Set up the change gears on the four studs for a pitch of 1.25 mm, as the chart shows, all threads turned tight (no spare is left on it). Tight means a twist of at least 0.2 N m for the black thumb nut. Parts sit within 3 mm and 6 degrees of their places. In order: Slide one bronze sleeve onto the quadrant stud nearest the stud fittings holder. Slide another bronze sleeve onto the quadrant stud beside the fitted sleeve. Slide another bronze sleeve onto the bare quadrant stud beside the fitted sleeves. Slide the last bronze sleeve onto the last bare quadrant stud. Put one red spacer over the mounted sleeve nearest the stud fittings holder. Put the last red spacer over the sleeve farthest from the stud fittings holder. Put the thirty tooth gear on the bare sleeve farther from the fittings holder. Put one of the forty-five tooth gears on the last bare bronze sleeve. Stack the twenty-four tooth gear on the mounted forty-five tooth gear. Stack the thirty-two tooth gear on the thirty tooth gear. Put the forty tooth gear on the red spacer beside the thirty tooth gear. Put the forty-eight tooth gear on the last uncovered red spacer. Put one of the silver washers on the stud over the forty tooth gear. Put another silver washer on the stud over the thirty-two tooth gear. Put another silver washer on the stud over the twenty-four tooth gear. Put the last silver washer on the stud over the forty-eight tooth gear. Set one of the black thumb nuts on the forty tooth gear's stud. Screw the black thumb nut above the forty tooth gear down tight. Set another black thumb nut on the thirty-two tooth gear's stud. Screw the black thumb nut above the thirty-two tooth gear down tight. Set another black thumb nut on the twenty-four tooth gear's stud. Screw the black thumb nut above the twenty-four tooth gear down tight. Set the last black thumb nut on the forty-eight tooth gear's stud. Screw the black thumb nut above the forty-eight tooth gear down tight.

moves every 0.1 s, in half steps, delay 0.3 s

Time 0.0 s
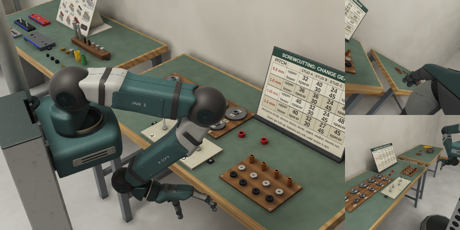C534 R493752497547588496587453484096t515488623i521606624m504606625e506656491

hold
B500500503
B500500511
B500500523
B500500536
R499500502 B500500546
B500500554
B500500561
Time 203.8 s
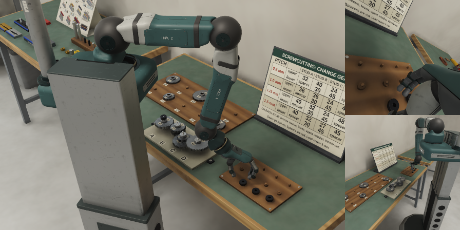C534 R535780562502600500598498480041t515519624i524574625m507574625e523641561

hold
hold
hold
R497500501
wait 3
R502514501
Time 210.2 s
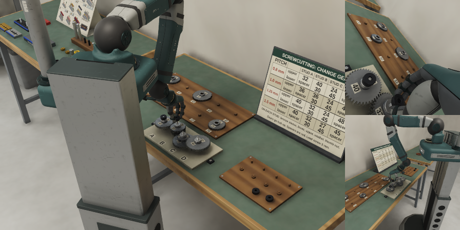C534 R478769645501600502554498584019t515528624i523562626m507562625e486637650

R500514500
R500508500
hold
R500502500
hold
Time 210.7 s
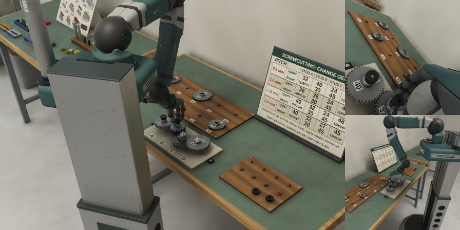C534 R478772645501600502554498584019t515528624i523562625m507562625e486640650

Rt500514496i499493497m499493497
Rt500505499i500497499m500498499
Rt500499500i500501500m500501500
Rt500497500i500503500m500503500
Rt500495500i499505500m500505500
Rt500494500i500508500m500508500
Rt500497500i500506500m500506500
Rt501500500m500503500
R497500501
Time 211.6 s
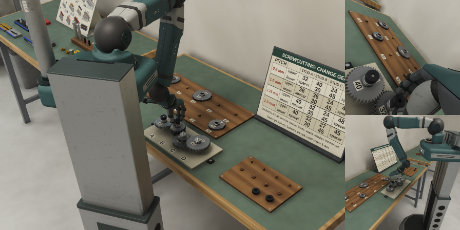C534 R478773645501600502554498584027t515524624i523566625m507566625e486641650

R487500507500494500500
R474500512500490500500t500501500i500499500
R462500501500488500500
R462500483500490500500
R498500477500504500500
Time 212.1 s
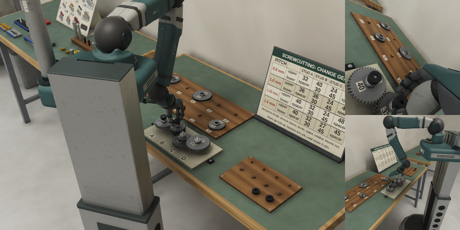C534 R476773646501600502551498586033t515523624i524571625m507571625e484641651

R538500474500518500500
R554500464499524502500
R553502461499524502500m498491498
R547502501m499494499
R535500546500500500500i499492499m500499500
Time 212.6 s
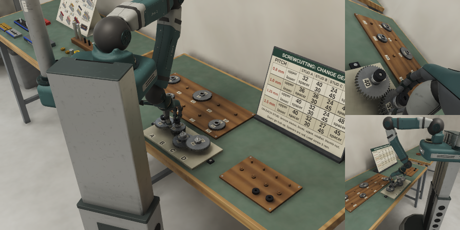C534 R476773643501600502554497584037t515523624i524573626m508577627e484643651

R504500551500490500500i500498500
R471500532500484500500
R459500529500482500500i500501500
R457500528500482500500t509505501
R453500499503488499500t510510500
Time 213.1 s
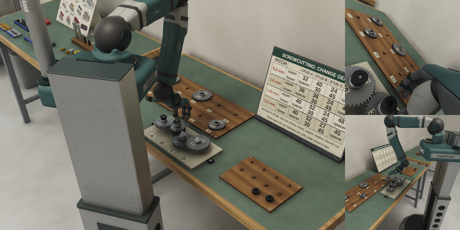C534 R482773647501600501556498583034t509521624i524569625m507570625e489639648

R455500460502494501500t507510499
R492500449500506500500t501502500
R535500461500518500500t498499500
R552502463499524502500
R552502463499524502500m498490498
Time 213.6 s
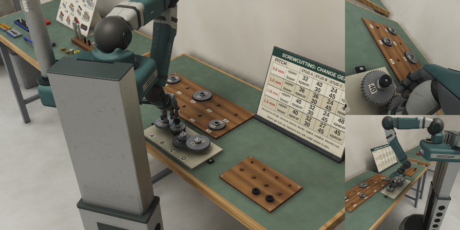C534 R471773645501600502547498588030t518525624i524570625m507570625e480642653

R547502501
R538500546500500500500i499492499m500499500
R504500551498490499500i500498500m500501500
R470500534500484500500
R457498528500482500500i500501500
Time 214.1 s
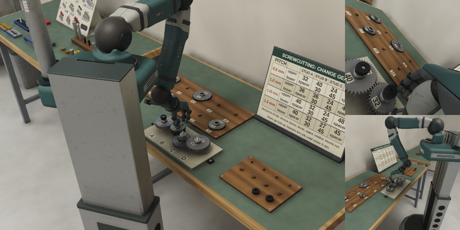C534 R483773642501600502560498580032t515524624i524571625m506569625e491642646

R455498527502482501500t510504500
R452500498503488499500t511510500
R455502460500494500500t507510499
R494500450500506500500t500503500
R537500462500518500500t498499500
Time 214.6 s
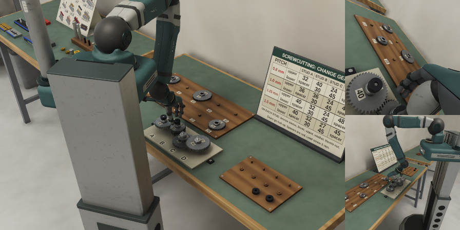C534 R475773650501600502548498588036t514520625i524570625m506570625e482639652

R552502463499524502500t497498500
R552502463499524502500m498491498
R547500501i498493499m499494499
R535500546500500500500i498492499m500499500
R503500553500490500500i500498500
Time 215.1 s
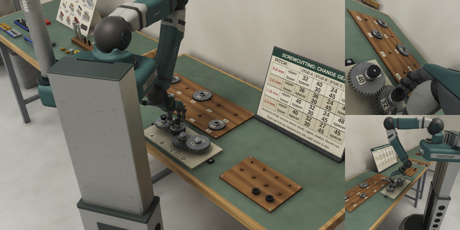C534 R479773641501600502558498582036t516524624i525577626m507572626e487643649

R470500534500484500500
R457500528500482500500i500501500
R457500528500482500500t510505500i500501500
R454500497503488499500t511510500
R456500458502494501500t507510499
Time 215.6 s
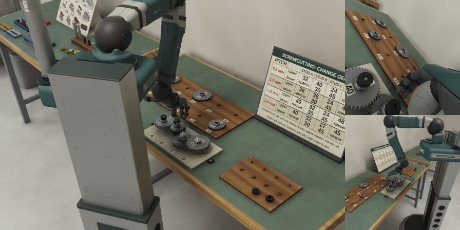C534 R480773648501600501553499585038t507517624i524569625m506570625e487639649

R492500449500506500500t500503500
R534500463500518500500t498500500
R552502463499524502500t497498500
R553502461499524502500m498491498
R547502499m499494498
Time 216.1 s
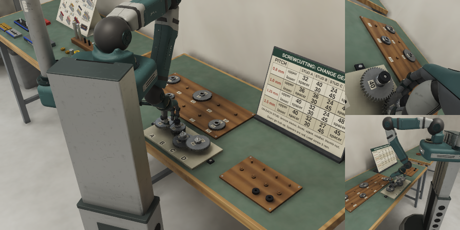C534 R473773644501600502550497587034t517525624i524570625m508577627e481643653

R537500547500500500500i499492499m500499500
R503500553500490500500i500498500
R470500534500484500500
R457500528500482500500i500501500
R457500528500482500500t510505501
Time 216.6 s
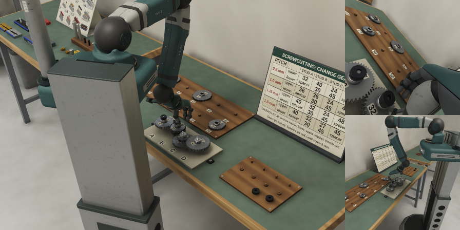C534 R484773646501600502559498581032t515523624i524570625m506569625e491640647

R452500498501486498500t511510500
R453500459t507511500
R492500449502508501500t501503500
R537500462502520501500t498499500
R552502463499524502500t497498500
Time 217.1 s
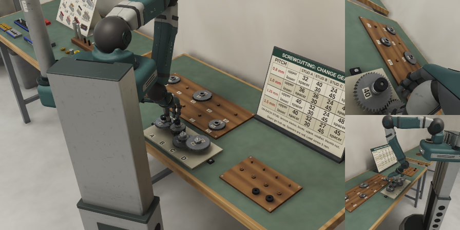C534 R472773648501600501546498589032t517523624i524570625m506570625e480640653

R552502463497524501500m498491498
R548500502i498493499m499494498
R537500547500500500500i498492499m500499499
R503500553500490500500i500498500m500501500
R470500534500484500500
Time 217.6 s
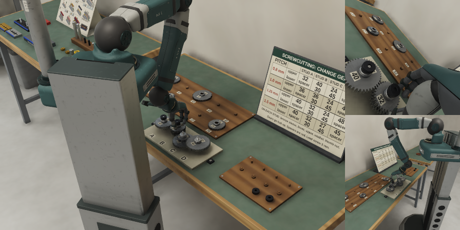C534 R481773639501600502560498580033t515524624i524573626m506570625e490643647

R457500528500482500500i500501500
R459500529500482500500t510505500
R468500511t512510499
R479500483t507511499
R505500467502508501500t501503500
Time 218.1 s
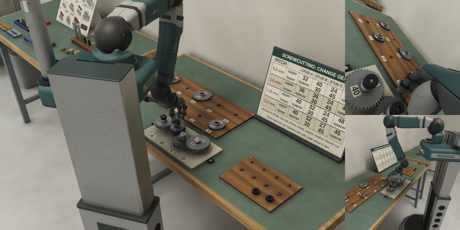C534 R478773649501600501551499586041t509514625i524570625m506570625e484640651

R527500469502514501500t498500500
R522500482500510500500t497498500
R509500496
hold
hold
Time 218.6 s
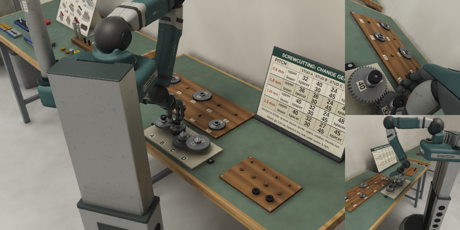C534 R478773645501600502554498584031t517525624i523570625m506570625e484642651

hold
hold
R502500501
R502500501
hold
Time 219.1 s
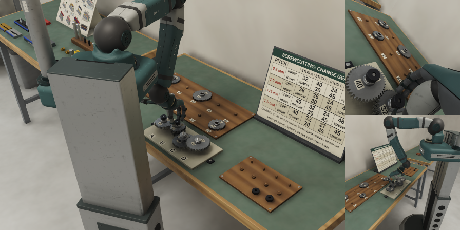C534 R478773645501600502554498584032t515523624i523570625m506570625e486642650

hold
R487500507500494500500
R473500513500488500500
R462500501500488500500
R462500483500492500500
R498500477500504500500
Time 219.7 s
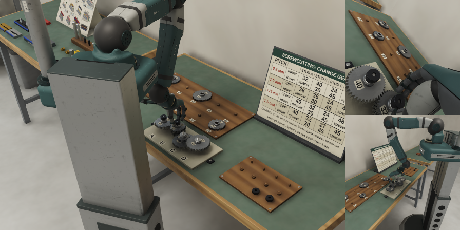C534 R477773646501600502553498585032t515523624i523570625m506570625e485641650

R538502474500518500500
R554502464500524500500m499494499
R554500462500524500500m499490498
R547500501i499493499m500495499
R536500549500500500500i499494499m500499500
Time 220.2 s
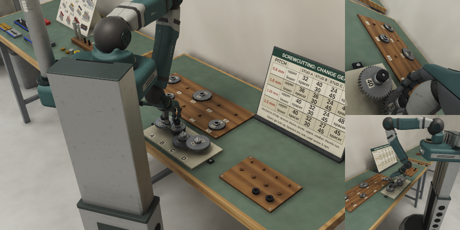C534 R475773643501600502552498585036t515523624i524570625m507578627e484643651

R505500554498490499500i500499500m500501500
R470500534500484500500
R457500528500482500500m500501500
R455500527500484500500t510504501
R453500497502488501500t512510500
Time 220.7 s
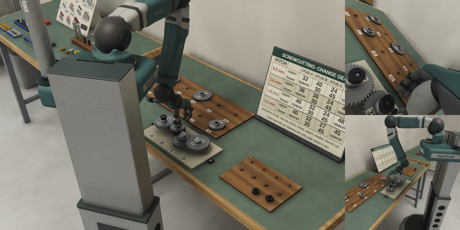C534 R484774647501600501558498582032t513523624i524570625m506569625e489640647

R455500460500494500500t508512499
R494500450500506500500t501503499
R535500461502518501500t498500500
R552500463500526500500
R554500464499524502500m499491498
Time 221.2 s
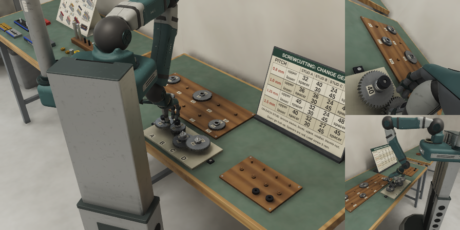C534 R472774647501600501547498588031t517524624i524570625m506570625e480642653

R548500502t499499500i498493499
R537500547500500500500i499493499m500499500
R503500553500490500500i500498500
R470500534500484500500i500500501
R457500528500482500500i500501500m500501500
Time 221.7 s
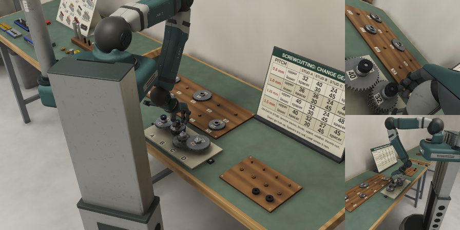C534 R483774640501600502561498579032t515524624i524571625m506570625e491642646

R455500527500482500500t512503501i500501500
R451500496501486498500t517508501
R453500461t515513500
R493500452502508501500t504505500
R537500462502520501500t498501500
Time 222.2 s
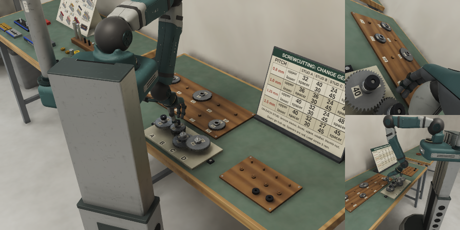C534 R477774650501600501549499587042t506513624i524570625m506570625e482640652

R554500462499524502500t496499500
R552500463497524501500m498491499
R548500502i498493499m499495499
R537500547500500500500t499499500i498493499m500499500
R503500553500490500500i500498500
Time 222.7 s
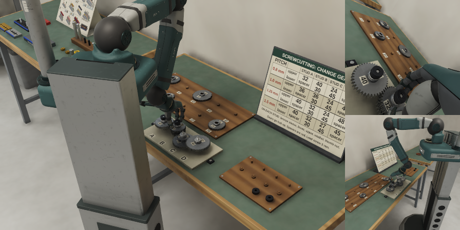C534 R478774641501600502556497583036t517525624i526577626m507574626e487644649

R469500536500484500500
R457498528500482500500i500501500
R457498528500484500500t512502501
R465500507500490500500t520505502
R476500486t519513500
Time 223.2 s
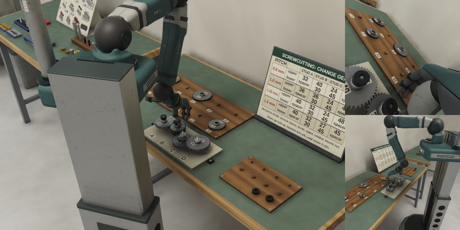C534 R482774648501600501555498583033t505522623i524570625m506570625e487640649

R487500480t507507499
R498500490502500501500t499501500
R499500497t496499500
Rt496499500
hold
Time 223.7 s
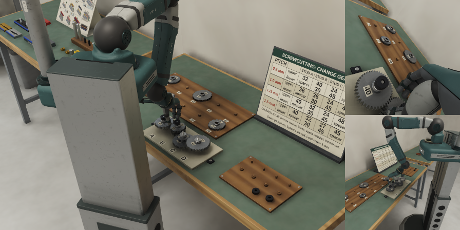C534 R474774648501600501548499588031t520524624i523570625m506570625e481641653

hold
hold
R501500498
hold
R500500500500500500500
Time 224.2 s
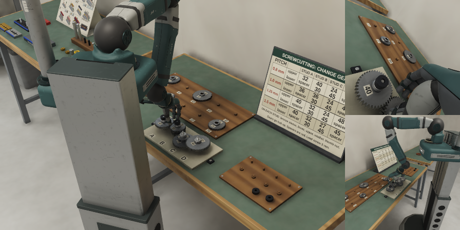C534 R474774648501600502548498588032t516524624i523570625m506570625e481641653

hold
hold
R519500489500508500500
R533500478500512500500t500498500i500502500m500502500
R524500483496500494500
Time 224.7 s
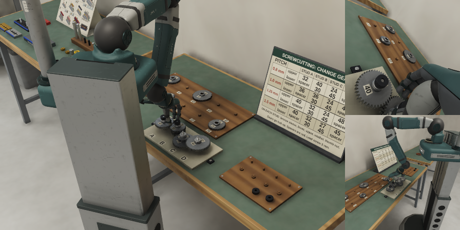C534 R474774648501600502548498588032t516524624i523570625m506570625e481641653

R507500495494482486500
R497500501491472482500
R495500502490470479500
R497500501493470479500
R498500499495470479500
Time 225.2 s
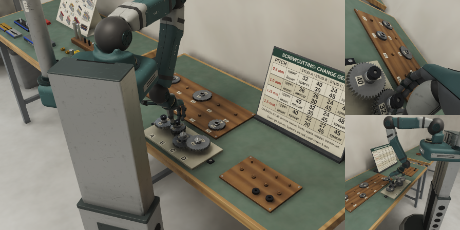C534 R478774645506600499547498588035t515522624i523572625m506572625e485642650

R496500500495470479500
R494500499495470478500
R494502499498472477500
R495502497498474477500
R496502498500474478500
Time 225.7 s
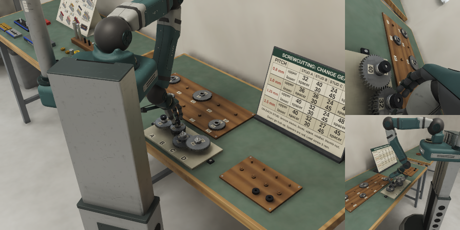C534 R478773645526596497519498598036t515522624i523572625m506572625e482643652

R496502498501478480500
R496500498500488487500
R500500500500496496500
hold
R500500500t500504500i500495500m500495500
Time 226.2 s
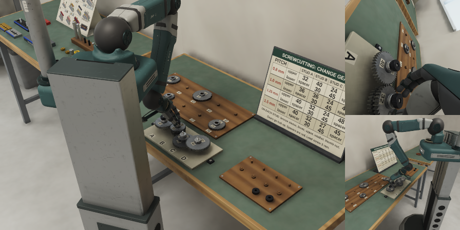C534 R478774645546589504494498600036t515522624i523572625m506572625e479649653

hold
Rt500504500m500495500
Rt500504500i500495500m500495500
Rm500495500
Rt500503500i500498500m500495500
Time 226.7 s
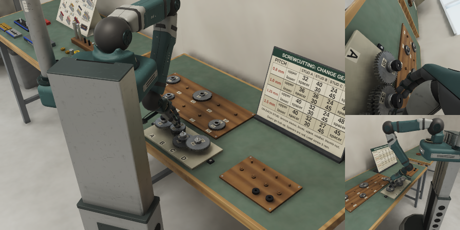C534 R478774645548588505492498600029t515524624i523569625m506568625e479650653

Rt500499500m500499500
Rt501513497i499493498m500494497
Rt502527490i498486495m499488494
Rt504536484i497481493m499483491
R500500500500502500500
R502498501501508507500i498480493m499482492
R504498502499516515500
R504498502499520520500
